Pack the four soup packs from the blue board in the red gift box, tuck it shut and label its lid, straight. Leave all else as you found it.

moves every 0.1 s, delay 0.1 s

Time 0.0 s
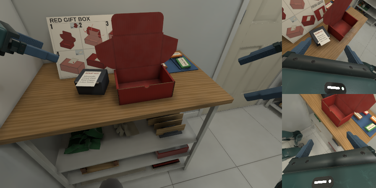C540 R565549326434565538525470592110e628566259 L432541348551564557572504431110e406573283

hold
B500499501
B502496503
B504492507
B506487511
B508483515
B509479517
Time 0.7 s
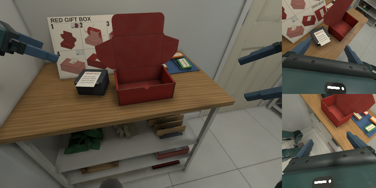C540 R565549326434565538525470592110e629566260 L432541348551564557572504431110e407573284

B511476520
B513473523
B514470526
B515468528
B516465530
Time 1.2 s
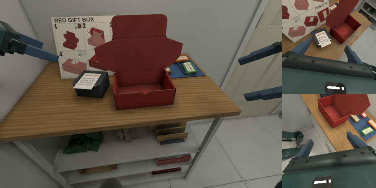C540 R565549326434565538525471592110e630566261 L432542348551564557572504431110e407573283

B518463531
B518462532
B518463532
B518462533
B518462533
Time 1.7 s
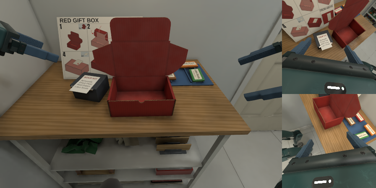C540 R565549326434565538525470592110e630566262 L432541348551564557572504431110e407573284

B518463532
B518464531
B517465530
B515467528
B514469526
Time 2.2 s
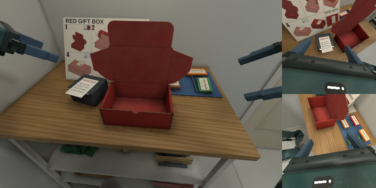C540 R565549326434565538525471592110e630566261 L432542348551564557572504431110e407573283

B512473523
B511476521
B510479518
B508483514
B506487511
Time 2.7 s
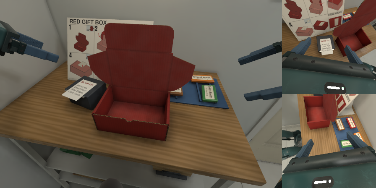C540 R565549326434565538525471592110e629566260 L432541348551564557572504431110e407573284

B504491508
hold
hold
hold
hold
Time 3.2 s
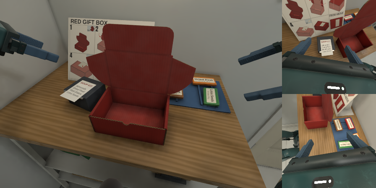C540 R565549326434565538525470592110e628566259 L432541348551564557572504431110e406573283

hold
R503510503499505501464
R507522506498511503500
R512536510496517505500
R515545512495522506500
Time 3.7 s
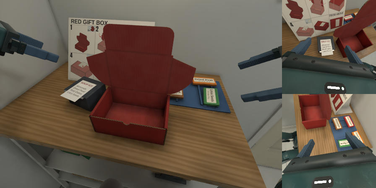C540 R567555327436563544535473590094e626575254 L432541348551564557572504431110e406573283

R516551513494525506500
R517551513494525506500
R515547514494525506500
R513540514493525505500
R510533515492525503500
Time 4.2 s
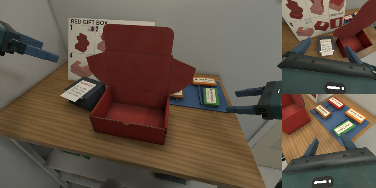C540 R575580335453563562574489567074e617589241 L432541348551564557572504431110e406573283

R507524516491524502500
R504516517489524501500
R501510519488524501500
R498502520487524500500
R495496519486523500500e518462552
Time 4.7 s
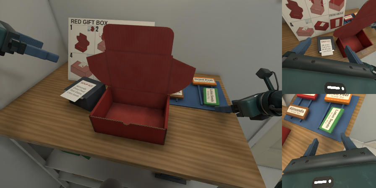C540 R577590344479574564595502530074e621583254 L432541348551564557572504431110e406573283

R495493516488520499500e517454547
R497494512490517499500e509460539
R497495510491515500500e501472534
R496495511490515501500e490492536
R495494513489516500500e478507542
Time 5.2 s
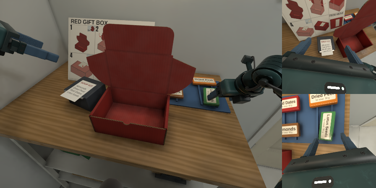C540 R575587352499586551600503496074e623567276 L432541348551564557572504431110e406573284

R492493514489517500500e474507544
R492494512490515500500e478499537
R495495509492511499500e485494526
R498497504496506500500
R499498501
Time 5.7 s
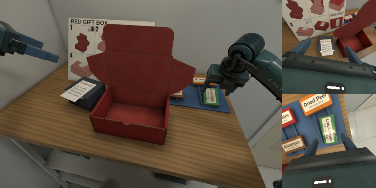C540 R572585358510594533596500470074e614567292 L432542348551564557572504431110e406574283

hold
hold
R501502506499500497500
R502504511498500494500e494496510
R503510513498500494500e496493509
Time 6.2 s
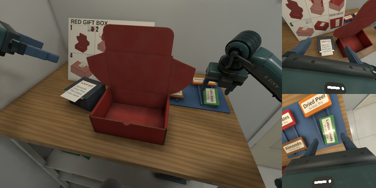C540 R572585359513594532595497470074e612567294 L432542348551564557572504431110e406574283

R505516513499500495500e500493504
R505519511e502496500
R504517507e503498498
R503513504
R502509503
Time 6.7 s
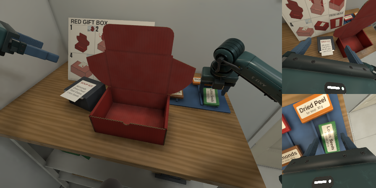C540 R574593365518593531595491470074e612564295 L432541348551564557572504431110e406573283

hold
R500501500
hold
R500500500500500500476
hold
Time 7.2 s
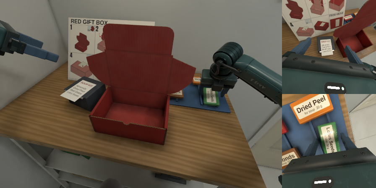C540 R574595365518593531595492470071e612565295 L432541348551564557572504431110e406573284

hold
hold
R500500500
hold
R500500500500500500491
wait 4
R500492500
R499484499500499501500
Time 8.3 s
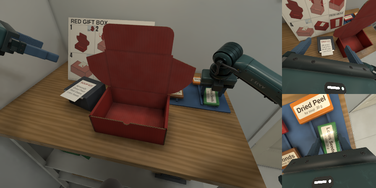C540 R574594365518593531595492470057e612565295 L432541348551564557572504431110e406573284

R496480495500493502500
R494482489500486502500
R491486484500480502500
R489491481499476502500
R488494480499474502500
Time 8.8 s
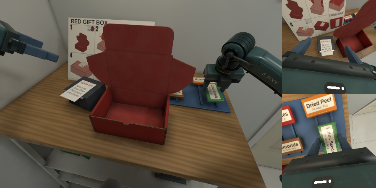C540 R571586360508594534600494492057e617560291 L432541348551564557572504431110e406573284

R488495480499474502500
R488494479499474502500
R487494478499473502500
R487494478499473502500
R488494478499473502500
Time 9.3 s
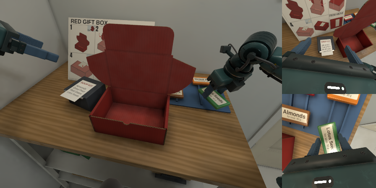C540 R565583349489594532591497541057e624555282 L432541348551564557572504431110e406573284

R488494477499473502500
R488494477499474502500
R487494477499473501500
R487493477499474501500
R481490476500475502500
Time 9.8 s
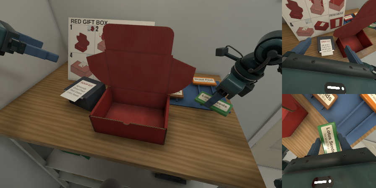C540 R558580336474594522561499579057e627551277 L432541348551564557572504431110e406573284

R474487476500477502500
R464483477499481501500
R456482481499485500500
R450487489500488500500
R448493498500492500500e460509548
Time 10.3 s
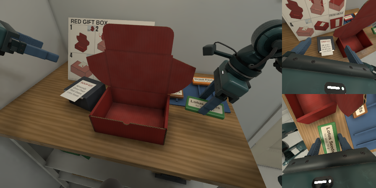C540 R541572324466594510529500596057e616558293 L432541348551564557572504431110e406573284

R446499506500495500500e458501544
R446502511e454500540
R446503513500499500500e455498535
R446503514500499501500e456492530
R446505514500499501500e457495525
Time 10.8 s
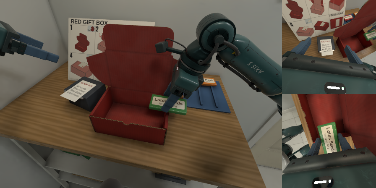C540 R512572328467594507522500598057e592558313 L432542348551564557572504431110e406573283

R450508512501499501500
R463509510
R476508507
R488505504
hold
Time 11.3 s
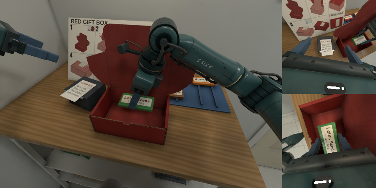C540 R492575333466594507521500598057e577558319 L432541348551564557572504431110e406573283

R500500500500500500500
R501500500
R500501500
R500509501
R499519502
R498531502
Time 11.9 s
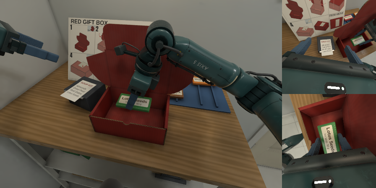C540 R492578333466594507521500598057e578560319 L432541348551564557572504431110e406573284

R497538502
R497537502
R498529502
R499519501
R500510500500500500515
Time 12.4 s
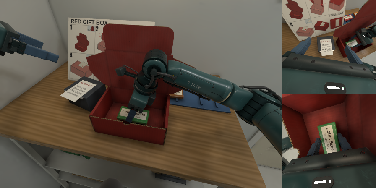C540 R490595334466594507521500598057e579568316 L432541348551564557572504431110e406573283

hold
hold
hold
hold
hold
R503489499
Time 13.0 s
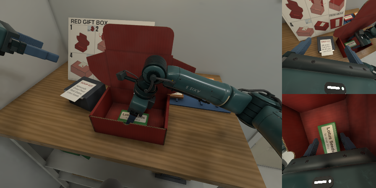C540 R490597334466594507521500598072e579568316 L432541348551564557572504431110e406573283

R506475498
R510462496500500500503
R514455495
R522460493
R531471491
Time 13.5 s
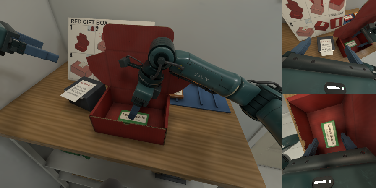C540 R496580332465594507521500598075e583559317 L432541348551564557572504431110e406573283

R542483489
R549492488500500501500
R554498487
R556500487
R556501489499499500500
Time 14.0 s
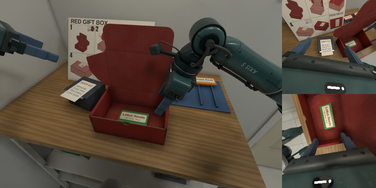C540 R520574326465593508521499598075e607556303 L432541348551564557572504431110e406573283

R555502492
R553505499500500501500
R550509508500500501500
R544512519
R539514529
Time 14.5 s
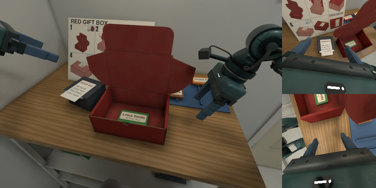C540 R548576327463593508520500598075e626549279 L432541348551564557572504431110e406573284

R529514540500499501500
R519513547
R509511551500499500500
R501509551500499500500
R489507544
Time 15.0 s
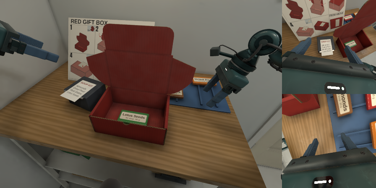C540 R559582350462592507518501598075e619556289 L432541348551564557572504431110e406573283

R477504535501499500500
R463500527
R453499521501498500500
R457498514
R468498509
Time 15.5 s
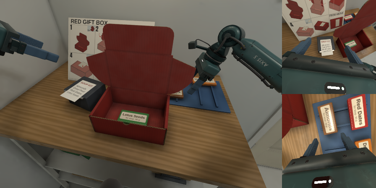C540 R542584365461592506516501599075e603560306 L432541348551564557572504431110e406573283

R483498505
hold
hold
hold
R498505500
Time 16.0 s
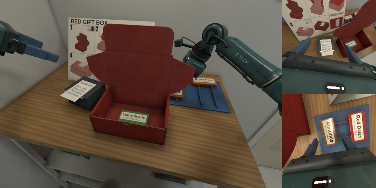C540 R536583367461592506516500599075e600560308 L432541348551564557572504431110e406573283

R495511501
R492517502
R491521503
R491522502
R492519501500499500500
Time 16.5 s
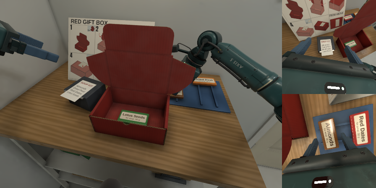C540 R533591368461592506516500599075e598564308 L432541348551564557572504431110e406573283

R494514501
R496508501
hold
R500501500
R500500500500500500475
